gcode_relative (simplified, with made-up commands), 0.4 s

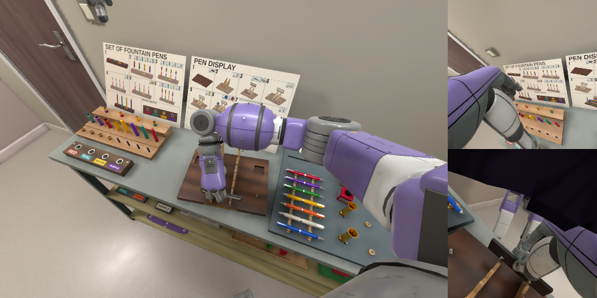R 337 -111 83, -8 -9 -99, -94 34 4, 0, tips 18 40 123, 22 55 126, 9 53 124, -12 48 121. L 574 32 505, 0 0 -100, -100 0 0, 96, tips 15 12 123, 21 -106 124, 4 -106 125, -13 -107 122. Base. Head -21 50. Camera 100 -28 590, 60 -23 -77, -36 -93 0

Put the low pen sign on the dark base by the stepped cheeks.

T1 G91 G1 X0.0 Y1.1 Z-8.8 A0.9 B2.0 C3.8 S0.4
T1 M100 (middle) -0.5 -1.0 -0.4
T1 M100 (ring) 0.4 -1.7 -0.8
